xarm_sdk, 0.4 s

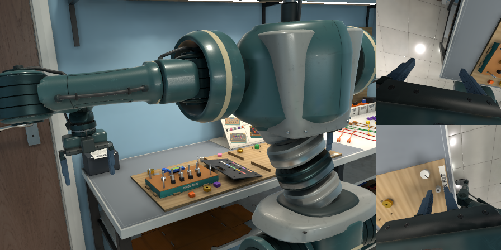R 290 -475 46, 0 0 -100, -100 -1 0, 28. L 360 407 123, 0 -1 -100, 0 -100 1, 110. Base. Camera -488 539 448, 86 -45 -24, -48 -88 -6
right.set_servo_cartesian([290.3, -474.6, 46.4, 180.0, 0.0, -89.6])
right.set_gripper_position(215)
left.set_servo_cartesian([360.5, 406.8, 123.1, 179.6, 0.2, 0.0])
left.set_gripper_position(850)
base.move(0.0, 0.0, 0.0)

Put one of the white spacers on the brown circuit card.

right.set_servo_cartesian([291.8, -474.6, 26.0, 180.1, 0.0, -89.6])
left.set_servo_cartesian([360.7, 406.6, 123.4, 179.6, 0.2, 0.0])
base.move(-0.1, 0.0, 0.0)
